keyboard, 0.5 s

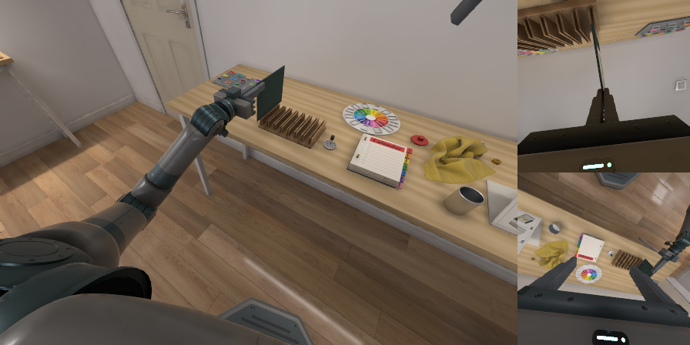R 349 76 331, -9 94 32, -94 -18 29, 128. L 4 328 682, 57 1 82, -82 0 57, 3. Base. Head 19 49. Camera 511, 0 76 65, 100 0 0

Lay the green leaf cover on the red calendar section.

L> d60 r23 s62 i7 e2 j13 x3
